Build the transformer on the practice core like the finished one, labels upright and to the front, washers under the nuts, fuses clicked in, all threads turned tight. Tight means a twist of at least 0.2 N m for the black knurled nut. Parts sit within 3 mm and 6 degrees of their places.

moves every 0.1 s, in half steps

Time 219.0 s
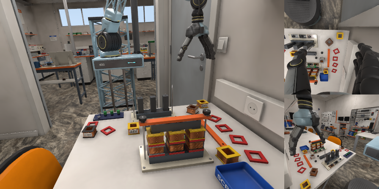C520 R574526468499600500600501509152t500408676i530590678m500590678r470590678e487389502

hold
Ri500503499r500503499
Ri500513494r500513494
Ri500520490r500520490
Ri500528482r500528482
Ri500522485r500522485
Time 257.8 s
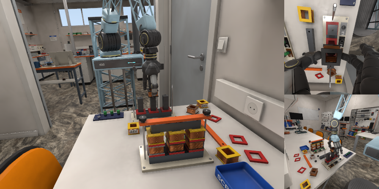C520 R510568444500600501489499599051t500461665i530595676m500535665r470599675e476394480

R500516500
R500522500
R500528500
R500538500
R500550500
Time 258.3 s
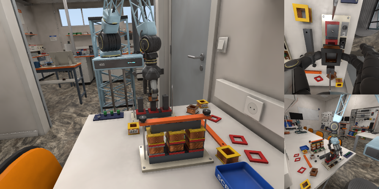C520 R510576444500600501489499599051t500461665i530595676m500535665r470599675e480399475

R498558501
R500558500
R500546500
R498530501
R498514501
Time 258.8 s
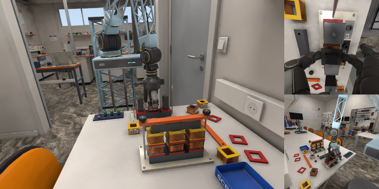C520 R510589444500600501489499599050t500461665i530595676m500535665r470599675e488408466

hold
hold
hold
hold
R500500500t500508498m500489497r500499500
R500502500t500503499m500496499r500499500
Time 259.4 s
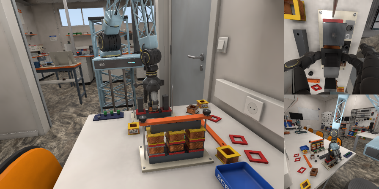C520 R510590444500600501489499599051t500461665i530595676m500535665r470599675e488409466

Rt500500501m500500501r500501500
Rt500499501m500500501r500501500
Rt500500501m500500502
Rt500500502m500500503
Rt500497505m500502506
R500494500t500498504m500501504
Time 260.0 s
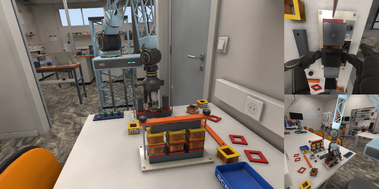C520 R510590444500600501489499599057t500458669i530595676m500538671r470600675e488409465

R500478500t500496505m500502505e494482519
R498450501i500514492m500503502r500512492
R498420501t500498501i500520489m500504501r500514491
R510406510500512500500i500522486m500503500r500515490
R533412533501538497500i500517488r500515489
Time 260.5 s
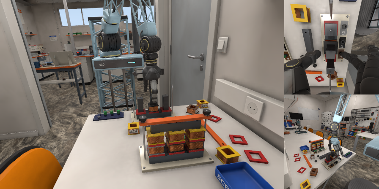C520 R511573446501600500495500600065t500454672i530615665m500542673r470613666e481398476

R552436551501558497500i500511492r500512491
R560466551499566496500m500501500r500509493
R561488546499566496500i500503497
R559500537499564496500
R556504529499562496500i500502498e553506546
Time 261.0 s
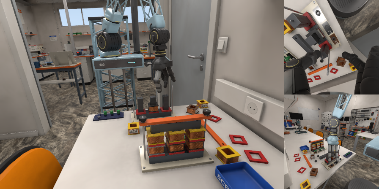C520 R527566458504600497553500585065t500455672i530621660m500543673r470624658e488392494

R555508523498560494500i500503497
R554510519497560495500i500503497
R552514512496560498500i500505496
R553516510496560498500
R552520508496560498500
